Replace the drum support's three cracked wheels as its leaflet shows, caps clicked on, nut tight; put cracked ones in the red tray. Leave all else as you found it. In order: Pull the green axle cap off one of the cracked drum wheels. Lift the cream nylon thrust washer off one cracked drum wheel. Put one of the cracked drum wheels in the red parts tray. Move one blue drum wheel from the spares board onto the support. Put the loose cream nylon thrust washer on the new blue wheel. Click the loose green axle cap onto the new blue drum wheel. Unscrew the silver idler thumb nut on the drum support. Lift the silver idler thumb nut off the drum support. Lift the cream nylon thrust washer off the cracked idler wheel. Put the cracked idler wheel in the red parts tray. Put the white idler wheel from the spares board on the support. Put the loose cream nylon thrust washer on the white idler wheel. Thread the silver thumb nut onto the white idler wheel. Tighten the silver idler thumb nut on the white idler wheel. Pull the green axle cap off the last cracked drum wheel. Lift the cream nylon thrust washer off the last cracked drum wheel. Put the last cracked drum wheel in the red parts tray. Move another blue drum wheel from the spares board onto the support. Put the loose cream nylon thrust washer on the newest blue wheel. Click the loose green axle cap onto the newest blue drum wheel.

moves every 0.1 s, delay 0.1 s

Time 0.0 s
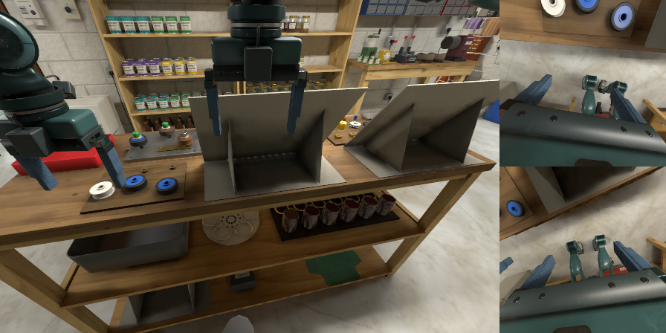C536 R503533330500600501600500504110e570491300 L428555321500600501600500505110e386493259 E497536

hold
R505499498 L500495497
R513498495 L501487492
R522495492 L502478486
R529494489 L502471481
R536493487 L501465478
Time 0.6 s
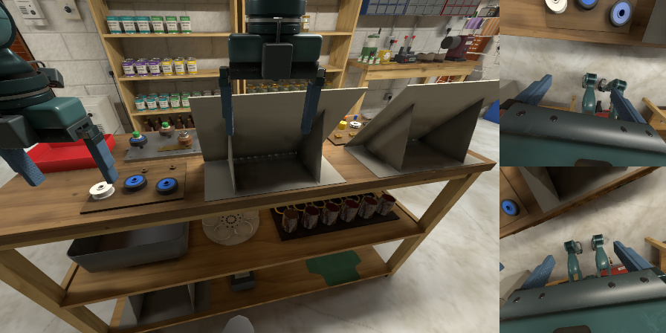C536 R510532327500600501600500504110e576491298 L428548317501600501600499505110e385492256 E497536

R541492485e537501483 L502461476
R544491484e538502480 L502462476
R545491483e537506479 L501465478
R545491483e536508478 L501471482
R545491483e534510478 L501477485499500501500
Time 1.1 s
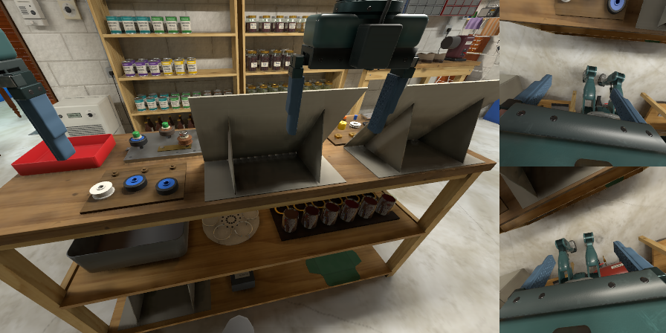C536 R533527319499600501600501504110e596492289 L429528304501600501600499505110e385489245 E497536

R544491484499500499500e531512478 L501483489
R542492485e528513479 L501488492
R538493486e524512480 L500493496
R534493487 L500497499
R529494489
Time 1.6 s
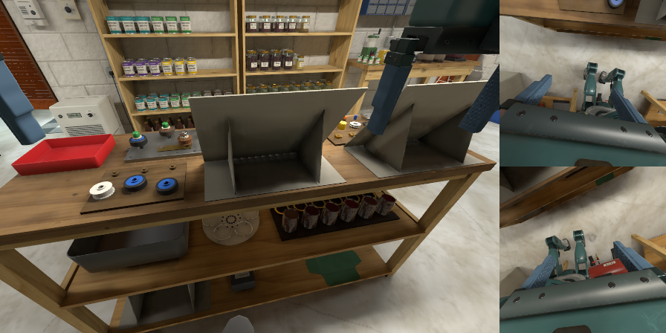C536 R556523310500600501600500504110e613499277 L429521299500600500600500505110e386487242 E497536

R523495492e512503482 L500500500
R518497494e508497480
R513497495e505497484
R508498497e503498491
Re501499496
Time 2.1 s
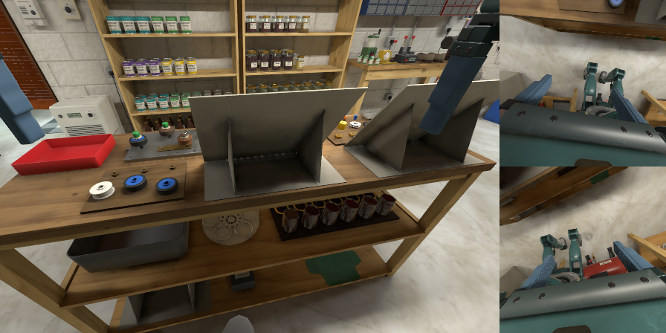C536 R566521306500600500600500504110e619501267 L429521299500600500600500505110e386487242 E497536

hold
hold
R500500500
hold
B500502500
B500504500
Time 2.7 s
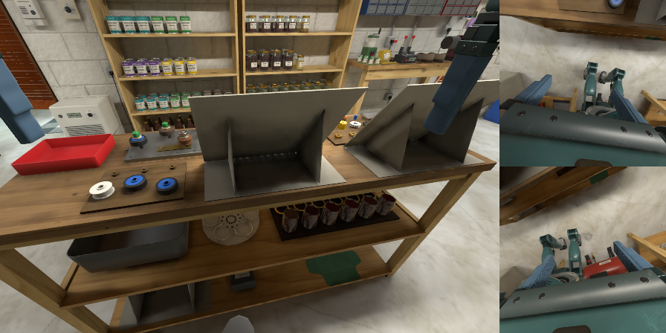C536 R567521306500600500600500504110e620501266 L429521299500600500600500505110e386487242 E497536

B500506500
B501507500
B501509500
B501511500
B501513500
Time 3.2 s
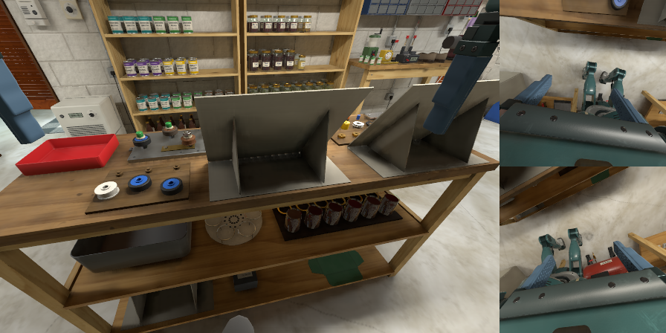C536 R567521306500600500600500504110e620501266 L429521299500600500600500505110e387487242 E497536

B501515500
B501517500
B501518500
B501519500
B501521500
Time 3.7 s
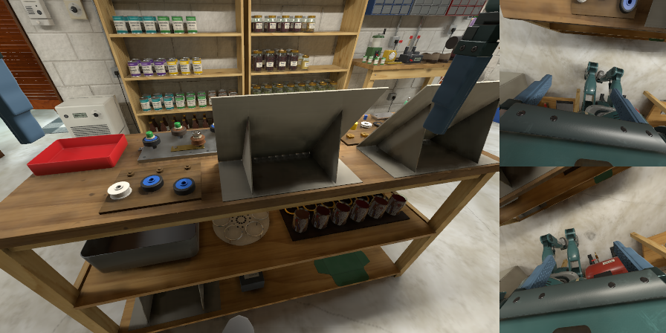C536 R567521306500600500600500504110e621501266 L429521299500600500600500505110e387487242 E497536

B502523500
B502525501
B502526501
B501527500
B502528500
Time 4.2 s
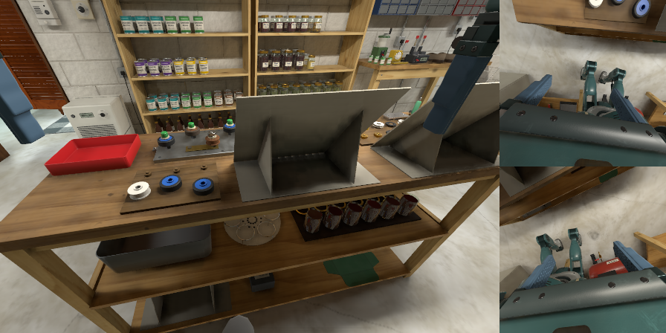C536 R567521306500600500600500504110e621501266 L429521299500600500600500505110e388487242 E497536

B502530500
B502531500
B502532500
B502533500
B502535500
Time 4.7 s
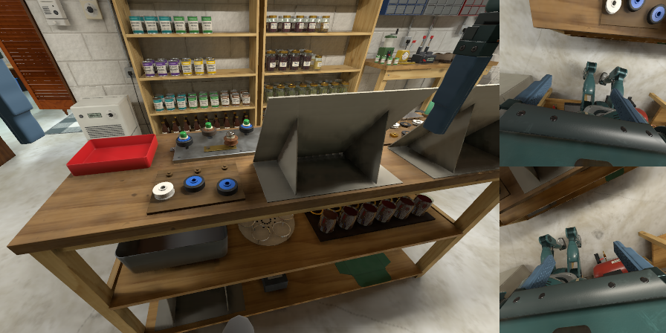C536 R567521306500600500600500504110e621501266 L429521299500600500600500505110e388487242 E497536

B502536500
B503536500
B503536500
B502537501
B502538501
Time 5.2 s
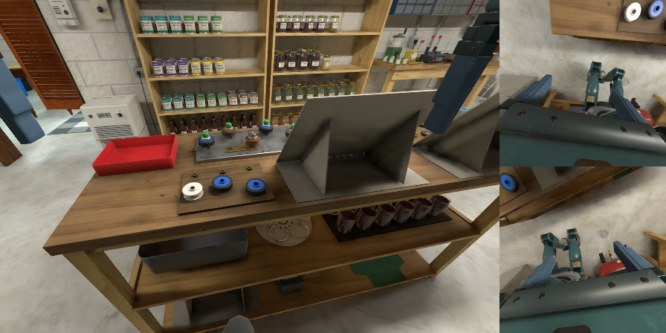C536 R567521306500600500600500504110e622501266 L429521299500600500600500505110e388487242 E497536

B503539500
B503540500
B502540500
B502540500
B503540500
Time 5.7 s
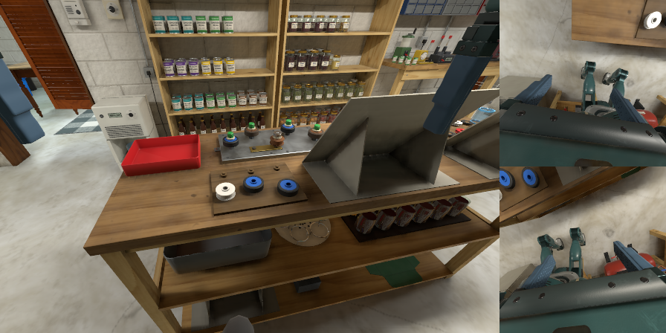C536 R567521306500600500600500504110e622501266 L429521299500600500600500505110e389487242 E497536

B503540500
B503540500
B503540500
B502540501
B502540501
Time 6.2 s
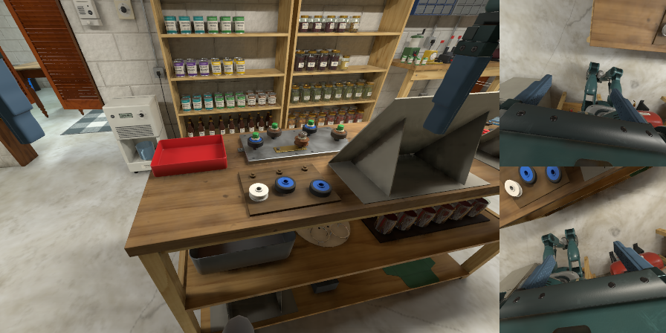C536 R567521306500600500600500504110e622501266 L429521299500600500600500505110e389487242 E497536

B503539500
B503539500
B502539500
B502538500
B503537500
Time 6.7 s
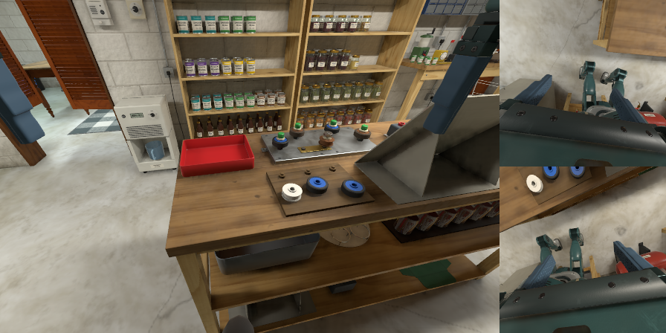C536 R567521306500600500600500504110e622501266 L429521299500600500600500505110e389487242 E497536

B503537500
B502536500
B502535501
B502534501
B502533500
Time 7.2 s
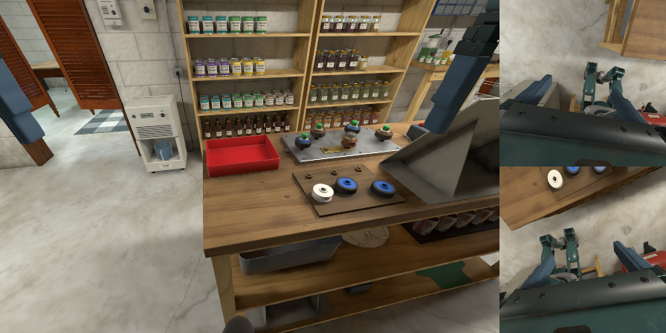C536 R567521306500600500600500504110e621501266 L429521299500600500600500505110e388487242 E497536

B502532500
B502530500
B502529500
B502528500
B502527500
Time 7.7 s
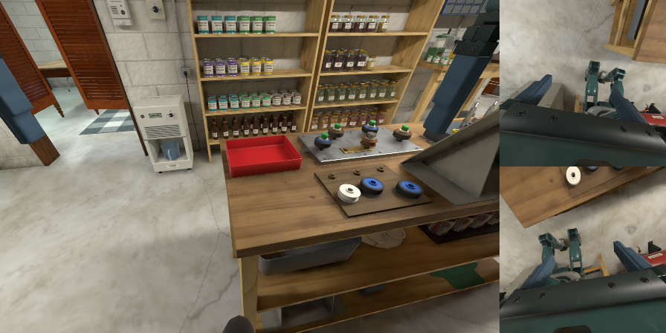C536 R567521306500600500600500504110e621501266 L429521299500600500600500505110e388487242 E497536

B502525500
B502524500
B501522500
B501521500
B501519500
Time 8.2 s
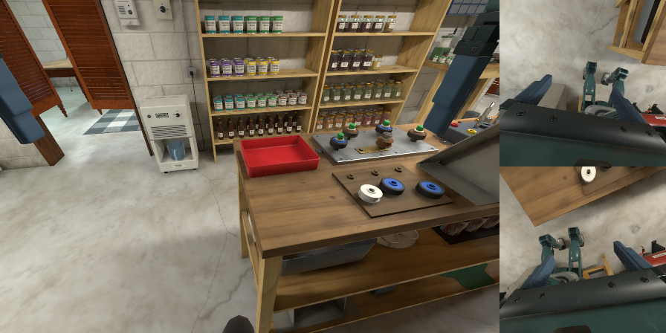C536 R567521306500600500600500504110e621501266 L429521299500600500600500505110e388487242 E497536

B501518500
B501516500
B501514500
B501512501
B501510501
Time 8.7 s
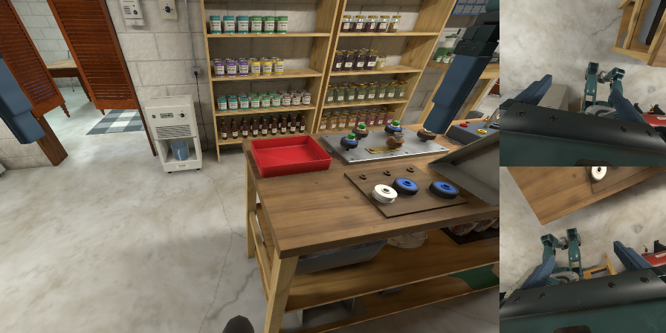C536 R567521306500600500600500504110e620501266 L429521299500600500600500505110e387487242 E497536

B501509500
B500507499
B500505500
B500503500
hold
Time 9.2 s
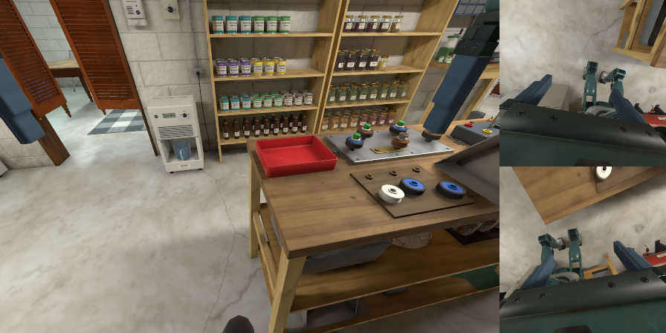C536 R567521306500600500600500504110e620501266 L429521299500600500600500505110e387487242 E497536

B502503500
B505509500
B509516500
B512523500
B515528500
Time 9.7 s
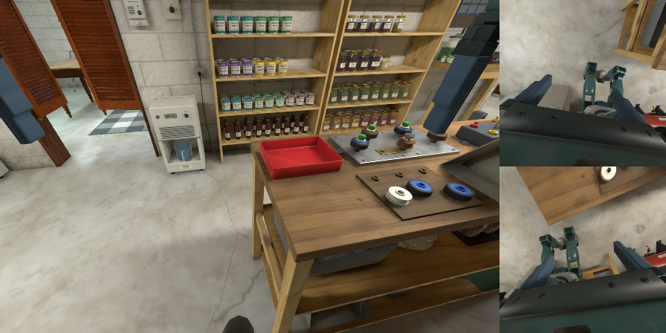C536 R567521306500600500600500504110e621501266 L429521299500600500600500505110e388487241 E497536

B517531500
B518533500
B518533500
B517531500
B515528500
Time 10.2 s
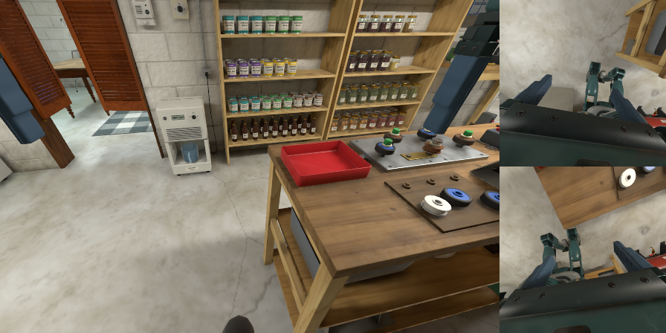C536 R567521306500600500600500504110e621501265 L429521299500600500600500505110e388487241 E497536

B513524500
B510519500
B507512500
B503506500
B502502498
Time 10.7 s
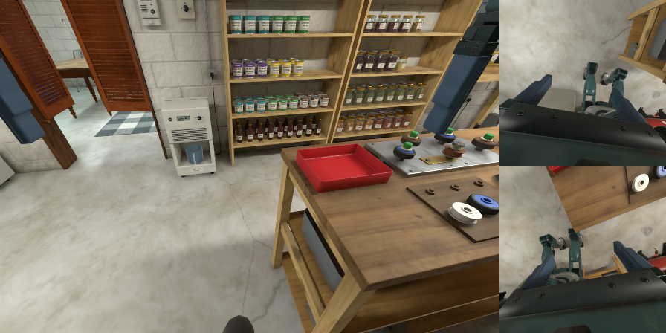C536 R567521306500600500600500504110e620501266 L429521299500600500600500505110e387487242 E497536

B505504494
B509508489
B514513483
B518516478
B522519473
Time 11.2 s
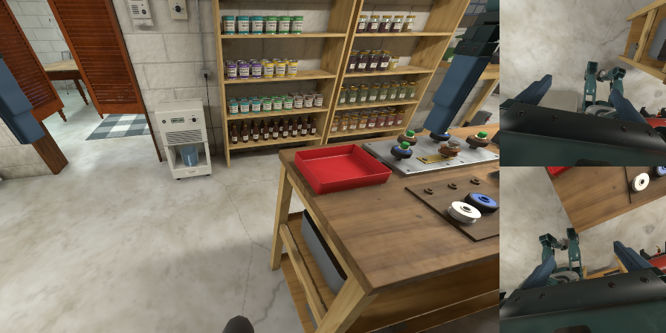C536 R567521306500600500600500504110e620501266 L429521299500600500600500505110e387487240 E497536

B525522469
B528525465
B531528462
B534530458
B537531455
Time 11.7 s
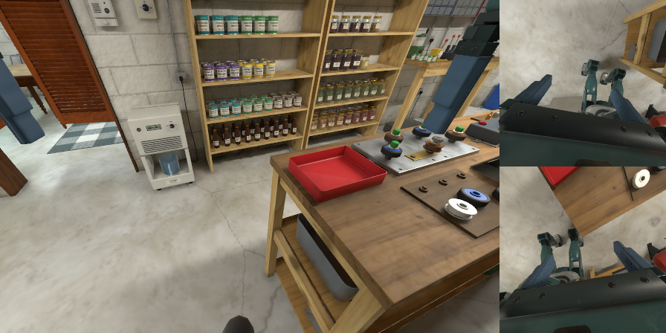C536 R567521306500600500600500504110e621501266 L429521299500600500600500505110e388487238 E497536

B539533453
B540534451
B542535449
B543535448
B543536448
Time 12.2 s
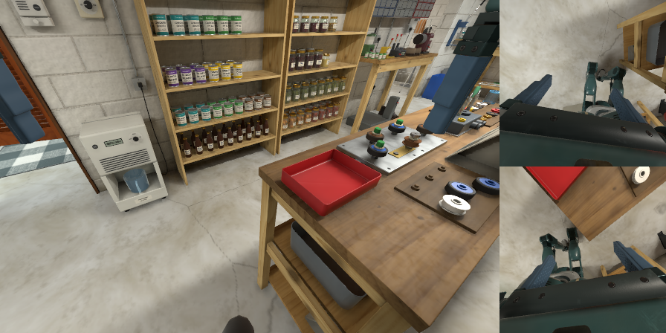C536 R567521306500600500600500504110e621501266 L429521299500600500600500505110e388487237 E497536

B542536448
B541535449
B540534451
B539533453
B537532455
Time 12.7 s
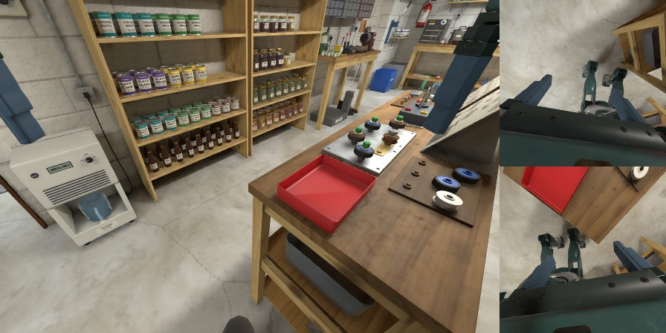C536 R567521306500600500600500504110e621501266 L429521299500600500600500505110e388487238 E497536

B535530457
B532528460
B529525464
B525522469
B522519473
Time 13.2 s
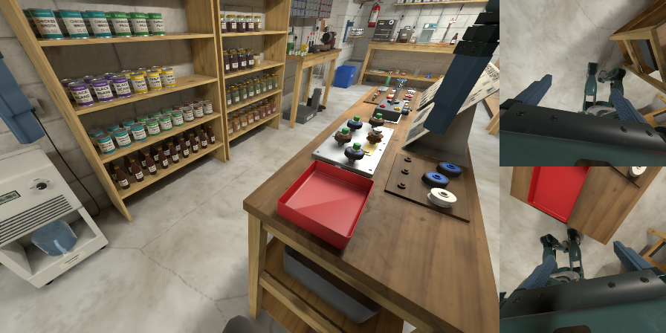C536 R567521306500600500600500504110e621501266 L429521299500600500600500505110e388487239 E497536

B518516477
B514513482
B510509487
B506505493
hold
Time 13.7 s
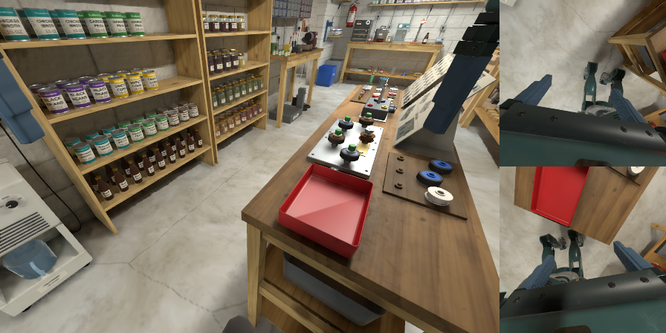C536 R567521306500600500600500504110e620501266 L429521299500600500600500505110e387487241 E497536

hold
hold
B501502500
B504505499
B507508499
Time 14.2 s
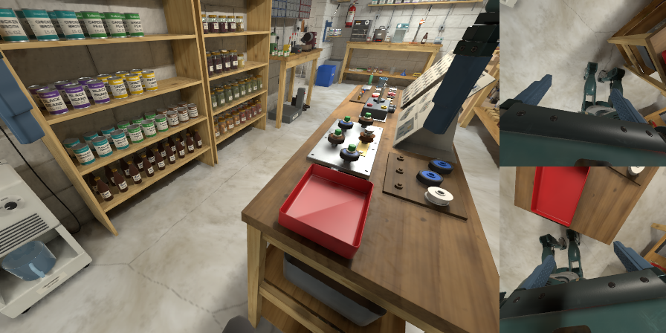C536 R567521306500600500600500504110e620501266 L429521299500600500600500505110e386487242 E497536

B510512500
B513516500
B516520500
B519523500
B521526500
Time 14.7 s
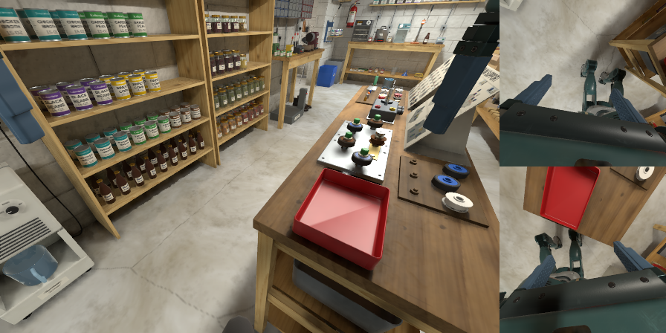C536 R567521306500600500600500504110e621501265 L429521299500600500600500505110e388487241 E497536

B523528500
B524530500
B526533500
B528535500
B529536500
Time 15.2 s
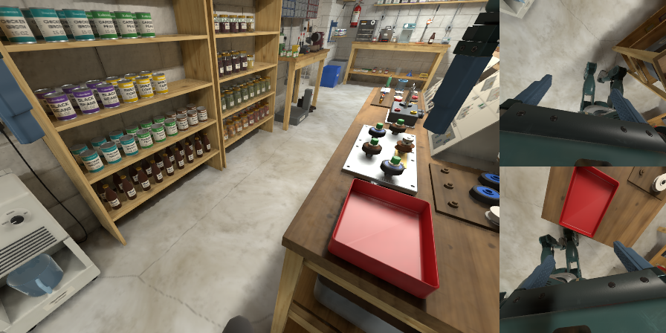C536 R567521306500600500600500504110e621501265 L429521299500600500600500505110e388487240 E497536

B530537499
B531537499
B531538500
B530538500
B530537500
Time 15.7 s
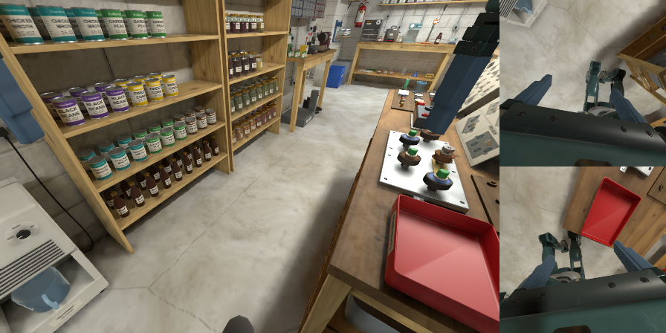C536 R567521306500600500600500504110e622501264 L429521299500600500600500505110e389487240 E497536

B529535500
B528534500
B526533500
B524531500
B523528500
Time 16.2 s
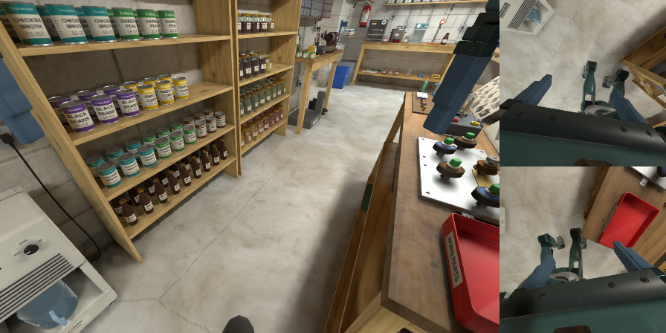C536 R567521306500600500600500504110e621501265 L429521299500600500600500505110e388487241 E497536

B521525500
B518522499
B515519499
B512516500
B510512500
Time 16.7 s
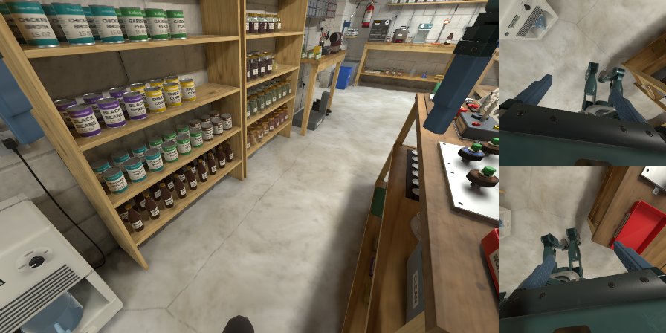C536 R567521306500600500600500504110e621501266 L429521299500600500600500505110e387487241 E497536

B507508500
B503504500
B502502499
B506502495
B514504488
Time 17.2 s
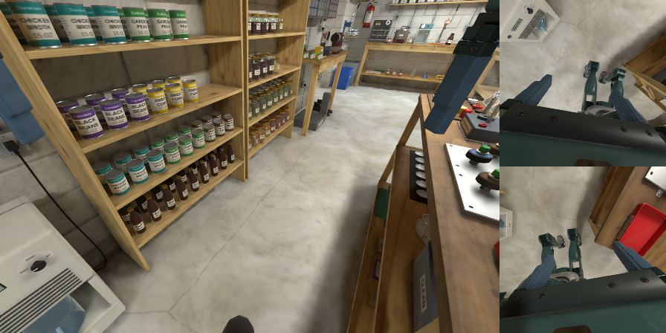C536 R567521306500600500600500504110e619501266 L429521299500600500600500505110e386487242 E497536

B521506481
B528509476
B534511471
B540512465
B546513459
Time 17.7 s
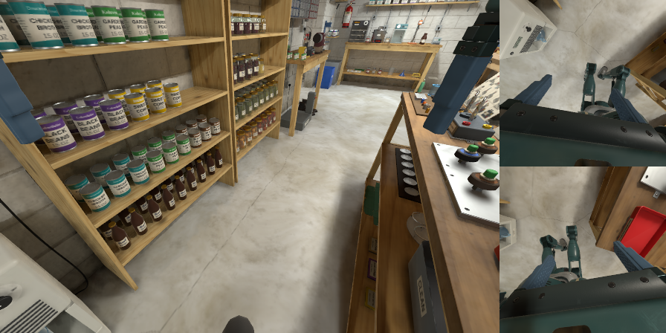C536 R567521306500600500600500504110e620501266 L429521299500600500600500505110e387487238 E497536

B551514455
B555516452
B559517448
B563517445
B565518443
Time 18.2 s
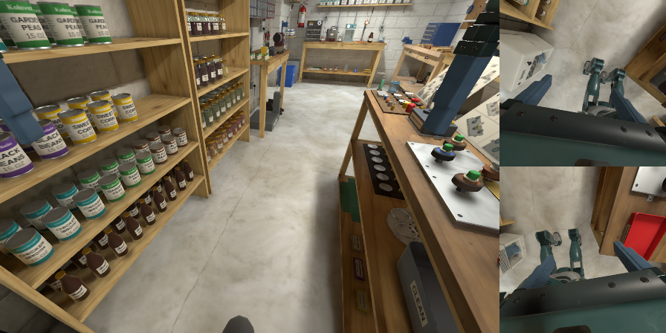C536 R567521306500600500600500504110e620501266 L429521299500600500600500505110e388487236 E497536

B566518442
B568518441
B568518441
B568518441
B566518442
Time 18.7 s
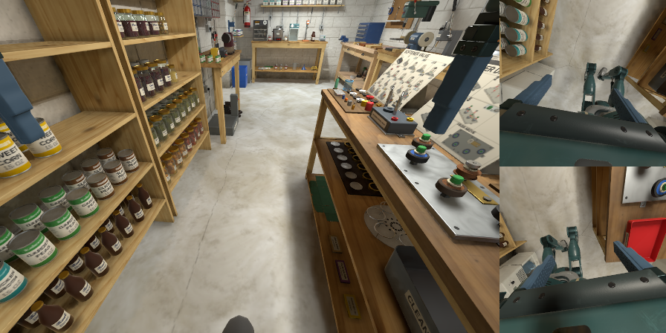C536 R567521306500600500600500504110e620501265 L429521299500600500600500505110e388487236 E497536

B564518443
B561517446
B558516449
B553515453
B549514457
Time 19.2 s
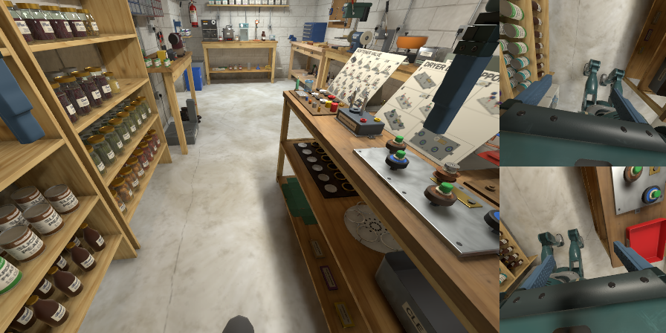C536 R567521306500600500600500504110e620501265 L429521299500600500600500505110e387487237 E497536

B544513462
B538511467
B531509472
B524508478
B518506484
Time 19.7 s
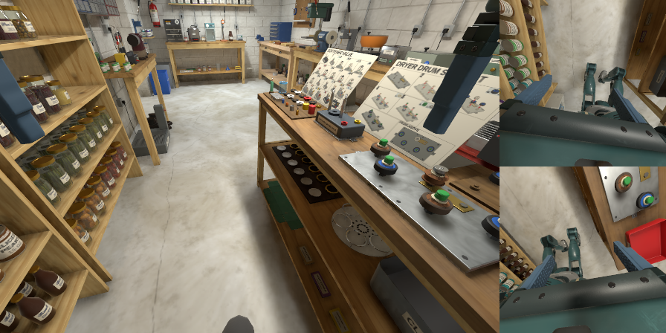C536 R567521306500600500600500504110e620501266 L429521299500600500600500505110e387487239 E497536

B511504490
B505502495
B508503490
B520508475
B535513457
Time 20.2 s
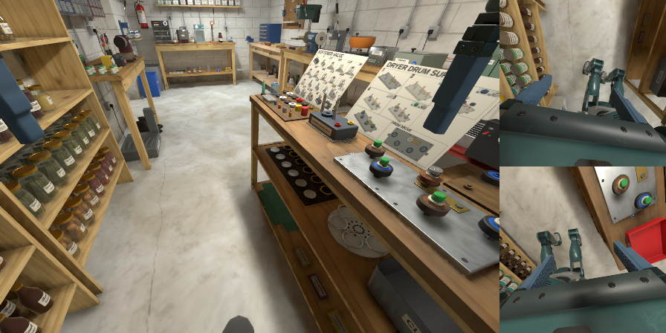C536 R567521306500600501600500504110e619501267 L429521299500600501600500505110e387487241 E497536

B545517445
B550518439
B550518439
B545516445
B535513456
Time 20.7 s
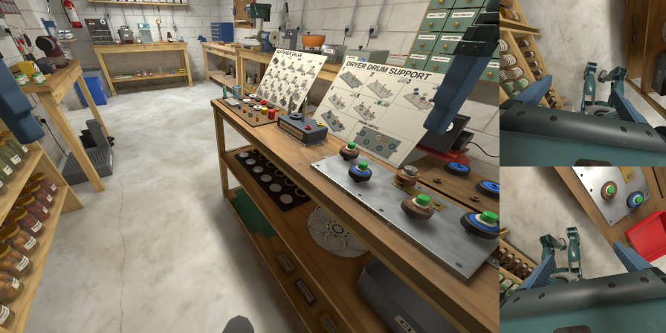C536 R567521306500600500600500504110e620501266 L429521299500600500600500505110e387487237 E497536

B522509472
B508503489
hold
hold
hold
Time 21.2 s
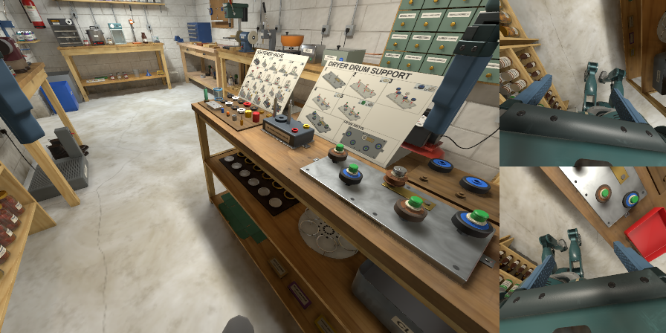C536 R567521306500600500600500504110e619501266 L429521299500600500600500505110e386487242 E497536

hold
hold
hold
B503501496
B511504486
B523509471
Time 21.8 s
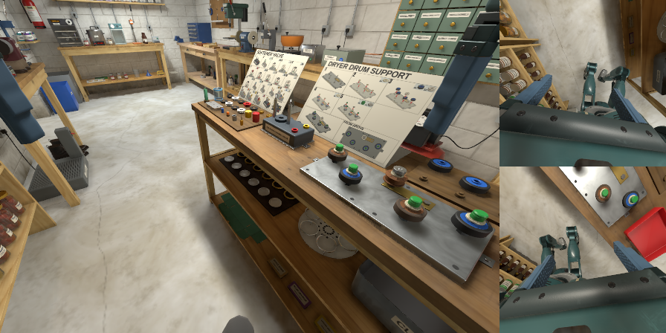C536 R567521306500600500600500504110e620501266 L429521299500600500600500505110e386487242 E497536

B534513458
B543516446
B551518437
B555519432
B557519429
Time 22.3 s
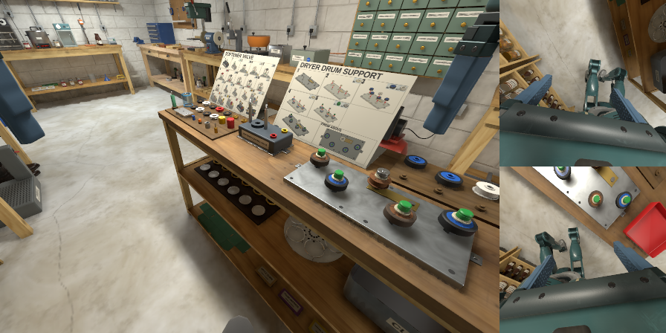C536 R567521306500600500600500504110e620501266 L429521299500600500600500505110e386487242 E497536

B557519429
B555519431
B550518437
B543515447
B534512457
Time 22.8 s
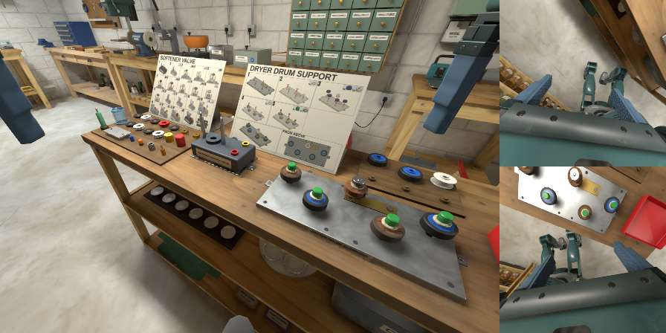C537 R567521306500600500600500504110e620501266 L429521299500600500600500505110e387487242 E497536

B523509470
B512505484
hold
hold
hold
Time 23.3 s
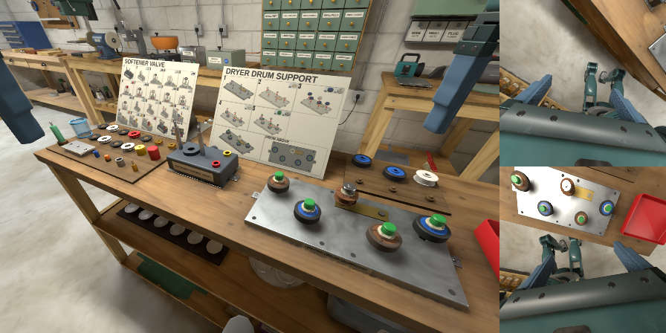C536 R567521306500600500600500504110e620501266 L429521299500600500600500505110e387487242 E497536

hold
hold
E491500
E467499
E435497
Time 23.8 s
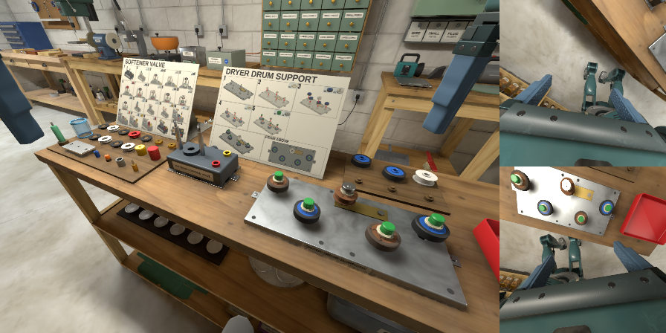C536 R566521306500600500600500505110e619501267 L429521299500600500600500506110e386487241 E497536

E407496
E394496
E402496
E430497
hold
